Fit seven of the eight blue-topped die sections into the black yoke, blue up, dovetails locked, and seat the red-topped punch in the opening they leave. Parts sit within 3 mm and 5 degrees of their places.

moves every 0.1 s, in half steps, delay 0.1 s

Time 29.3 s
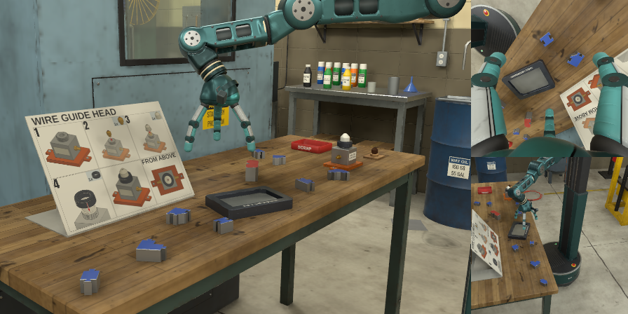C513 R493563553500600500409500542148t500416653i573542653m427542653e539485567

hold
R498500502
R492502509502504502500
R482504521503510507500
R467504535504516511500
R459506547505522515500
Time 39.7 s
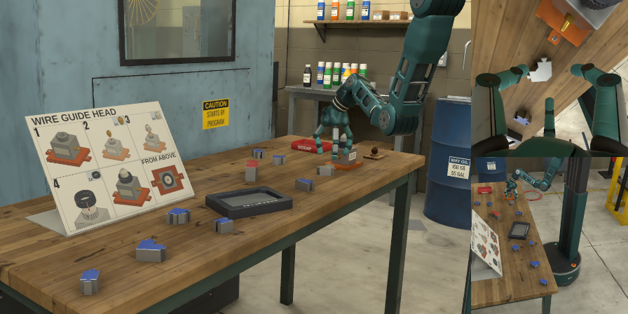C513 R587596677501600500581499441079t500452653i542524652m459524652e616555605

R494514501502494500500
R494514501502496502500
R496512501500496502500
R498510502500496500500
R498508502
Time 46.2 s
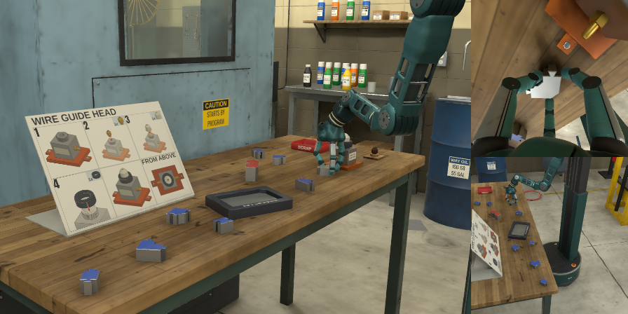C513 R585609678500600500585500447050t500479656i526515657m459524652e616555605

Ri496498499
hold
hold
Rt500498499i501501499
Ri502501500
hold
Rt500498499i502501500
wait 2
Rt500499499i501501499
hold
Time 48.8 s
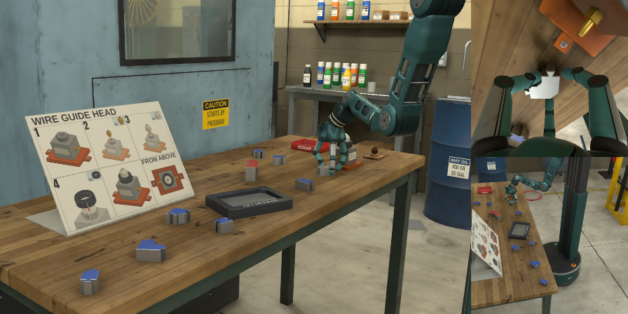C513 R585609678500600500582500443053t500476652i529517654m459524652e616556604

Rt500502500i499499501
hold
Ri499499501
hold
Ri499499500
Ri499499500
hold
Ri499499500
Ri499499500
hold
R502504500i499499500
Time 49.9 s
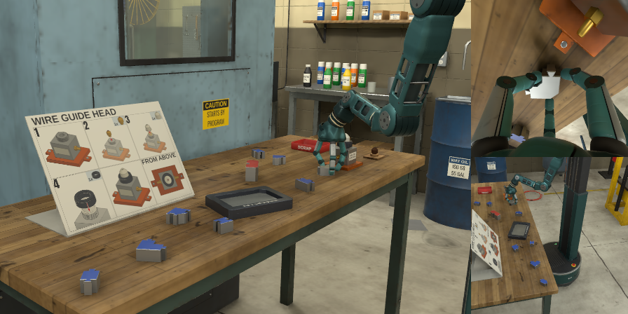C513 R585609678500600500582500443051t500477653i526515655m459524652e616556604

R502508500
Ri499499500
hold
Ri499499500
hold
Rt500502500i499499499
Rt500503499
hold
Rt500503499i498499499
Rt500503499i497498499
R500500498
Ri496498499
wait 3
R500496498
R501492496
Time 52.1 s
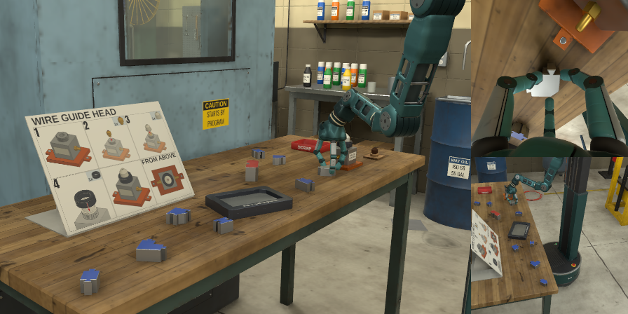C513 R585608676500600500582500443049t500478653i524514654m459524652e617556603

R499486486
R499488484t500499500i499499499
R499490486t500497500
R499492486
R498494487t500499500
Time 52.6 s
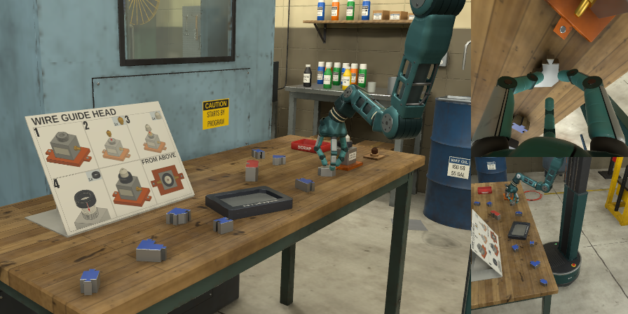C513 R585604673500600500582500443046t500479652i522513653m459524652e617557600

R498496487
R498496489t500501500
hold
hold
hold
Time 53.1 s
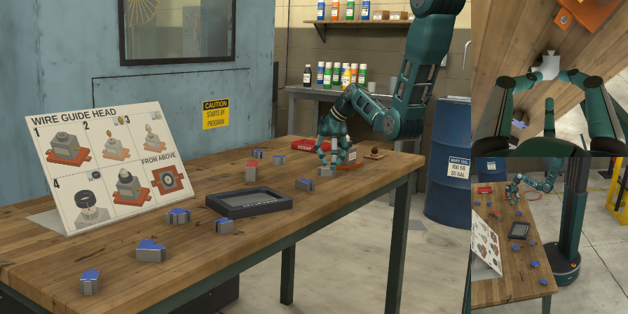C513 R584603670500600500582500443047t500478652i522513653m459524652e617558598

R501500504500494500500t500492500i504502499m515491500
R501500506500484500500
R502500513500468500500t500493500i503502500
R503500517498454502500
R504500523498440502500
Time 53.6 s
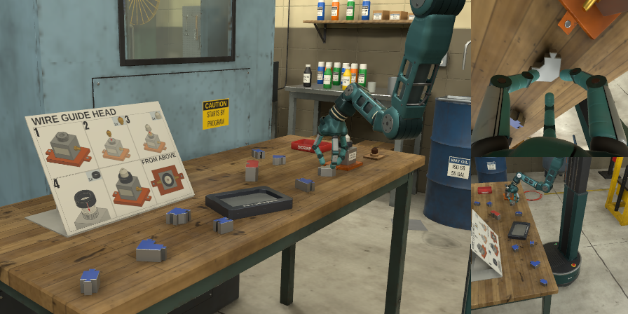C513 R584603671500600500589500454044t500471652i525515652m472516652e617557601

R503500527498430502500
R503500529498424502500
R503498527498426502500
R504498525498434502500
R502498521498444502500
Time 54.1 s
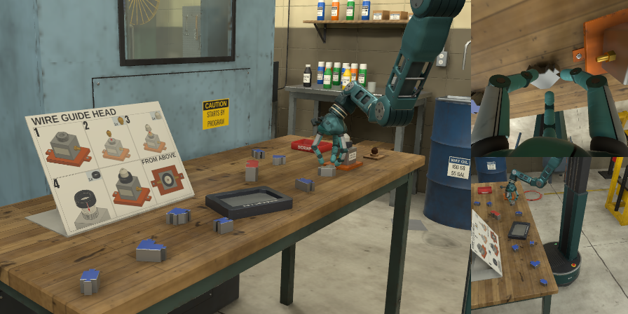C513 R585603678500600498599501514044t500470652i526515653m474515652e616550617

R500500512498460502500
R501500506500478500500
R501500504500490500500
hold
hold
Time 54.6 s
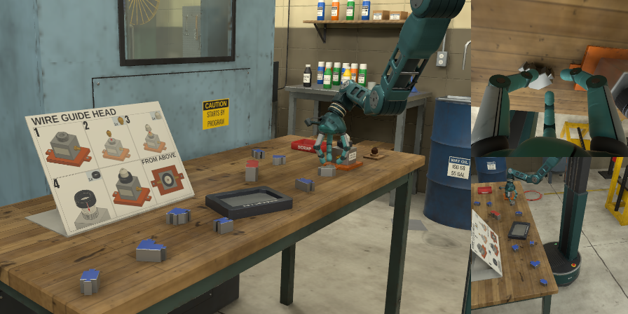C513 R586603681500600497590502544044t500470652i526515653m474515652e614544626

hold
R501510504500498500500
R501522508500496500500
R501528506
R501526504
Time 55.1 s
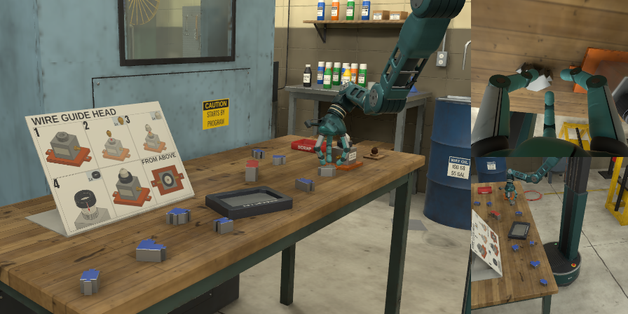C513 R586605682500600496589502546044t500470652i526515653m474515652e614543628

R500516500
hold
hold
hold
Rt500506502m505497501
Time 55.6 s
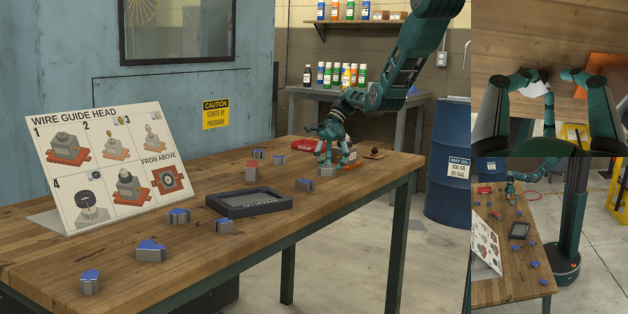C513 R586608683500600496589502546044t500470652i526515653m474515652e614542628

hold
Rt500506502m505497501
Rt500507502m505497501
Rt500507501m505497501
Rt500507501m505497501
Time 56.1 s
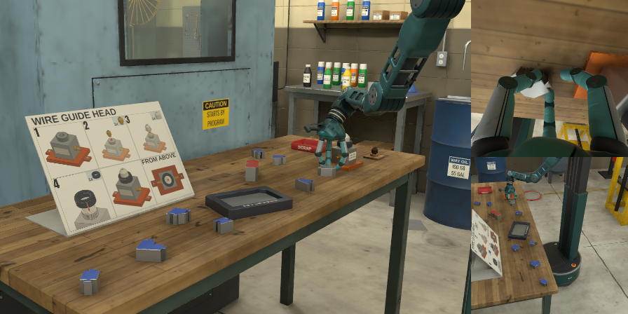C513 R586608682499600496589502546036t500476656i526515653m478513654e614542628

Rt500509500m505497501
Rt500513498
Rt500518494m505497501
R502504500500500498500t500522491m507496499
hold
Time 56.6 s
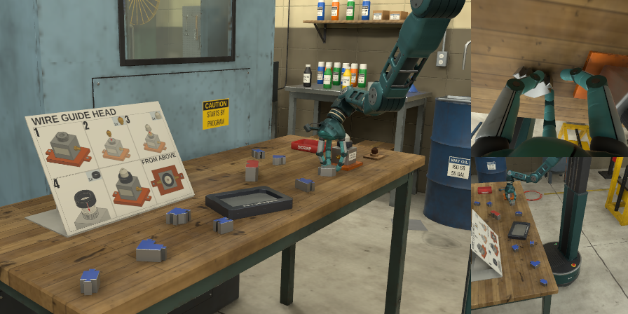C513 R586608682500600496589502546035t500482657i526515653m475515659e614542628

hold
Rt500504498m509495498
Rt500500499m504498499
Rt500498501m501499500
Rt500498500i501501500m500500499
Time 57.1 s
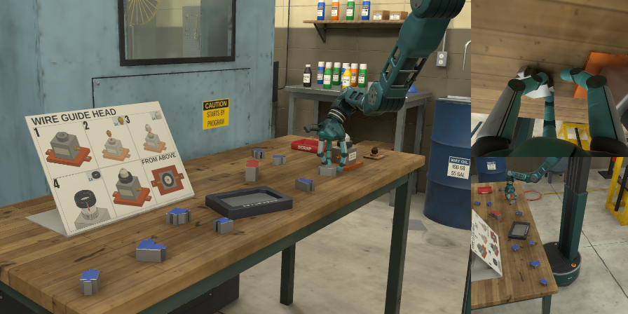C513 R586609683500600497589501546035t500486656i526515653m471517659e614542629

Rt500497500i502501500m499500499
Rt500497500i503502500m499501499
Rt500493499i506503500m498501498
Rt500484497i509505500m499500496
Rt500481496i510506500m501500496
Rt500484496i506504500m503498496
Rt500490497i502501500m503498498
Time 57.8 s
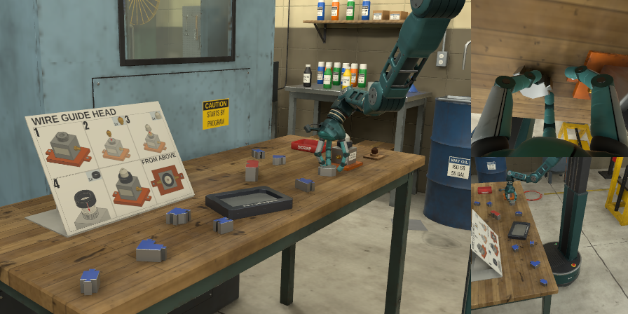C513 R586609683500600497589501546052t500472653i535520653m470517655e614542628

Rt500496499i498499500m503498499
Rt500499500i497498500m502499499
Rt500501501i496498500m502499499
Rt500503501i496498499
Rt500504502i496498500
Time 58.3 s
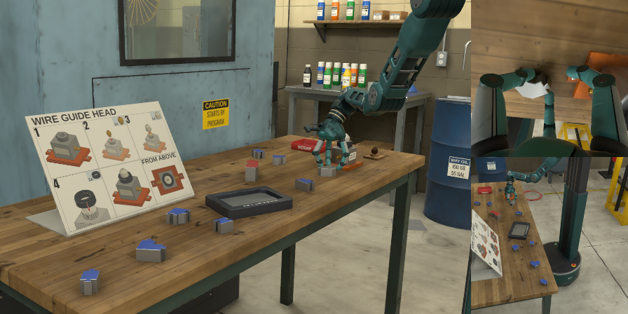C513 R586609683500600497589501546054t500464650i535520653m474515653e614542628

Rt500505502i496497500
Rt500504501i495497500
Ri495497500
Rt500502500i496497500
Ri497498500
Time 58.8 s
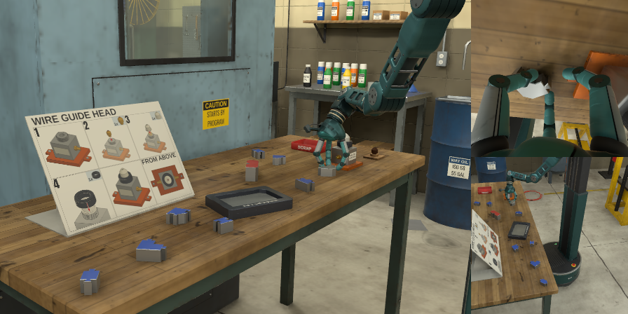C513 R586609683500600497589501546045t500470652i529516652m474515652e614542628

hold
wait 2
R503500496500506500500t500505500i496498500m504498500
R503502492500514500500
Rt500505500i496498500m504498500
Rt500505500i496498500m504497500
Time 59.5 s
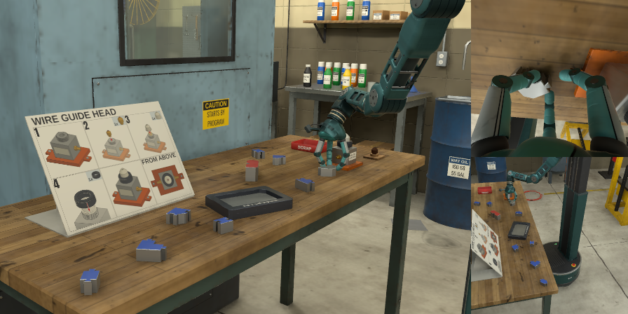C513 R586609682500600496591501542036t500474652i523514652m477514652e614543627

Rt500499500i496498500m501500500
Rt500499500i496498500
Ri496498500
Ri496498500
Ri496498500
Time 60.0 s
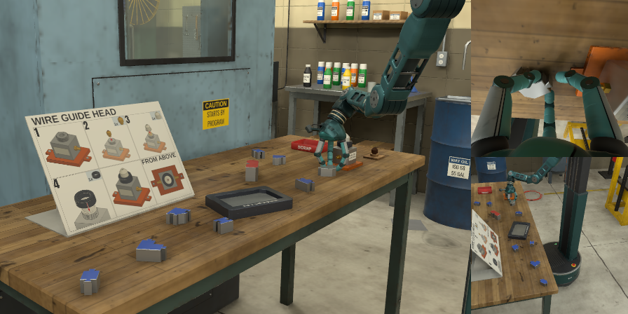C513 R586609682500600497591501541032t500474653i518510652m477513653e615544626

Ri496497500
Ri496497500
Ri495497500
Ri495497500
Ri495497500
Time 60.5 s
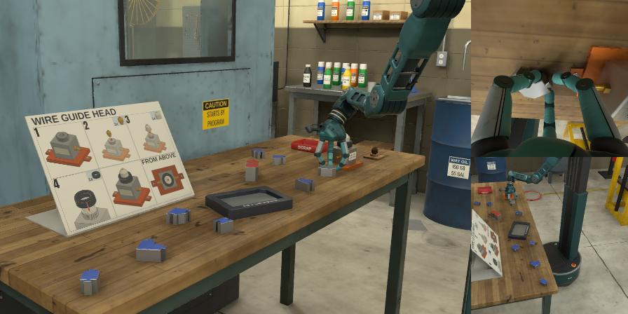C513 R586609682500600497591501541027t500474653i512507653m477513653e615544626

Ri495497500
Ri495497500
Rt500502499i498499499m502499499
R500500498t500510497i489494493m512493495
Rt500517493i481489486m521488490
Rt500521490i475486480m526485485
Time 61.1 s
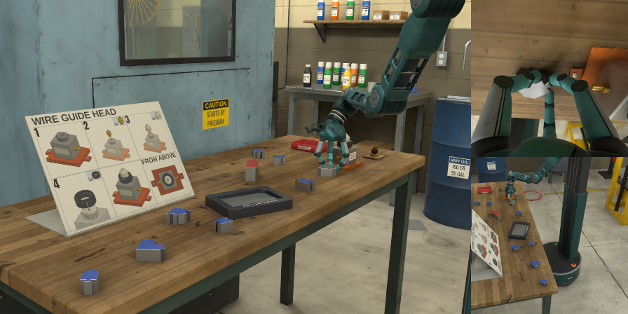C513 R586609682500600497591501541022t500475652i507504653m478513652e615544626

Rt500516493i481489486m521488489
hold
R500496498502500500500
R500496498506502499500t500516493
R499494496513502498500
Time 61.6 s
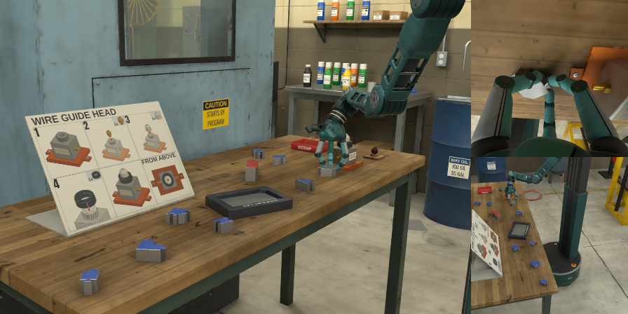C513 R586609681500600497591501541019t500477652i506503652m480512652e615544626

R499490494516500499500
R499488492523500498500
R500486490529502497500
R499484486535502496500i483490488
R499484484538504495500
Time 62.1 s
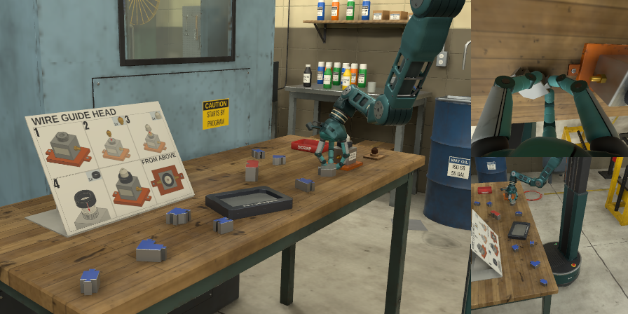C513 R586607680502599514592493539018t500477652i505503651m480512652e616551614

R497486481540504495500
R497488481540506495500
R497490481538506495500t500517492i483490487m522487488
R497490481538506493500t500516493i484491489m521488489
R497492481540506493500t500517492i483490488m522487488
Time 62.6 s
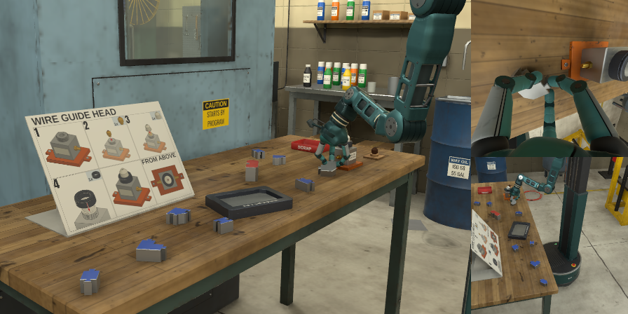C513 R586603677507588547593476530018t500477652i505503651m480512652e618559593

R495494481540508493500
R495496481538508493500
R495498481538506493500m522487487
R495500481538506491500t500516493i485492489m521488488
R493502481538506491500t500517492i484491488m522487487
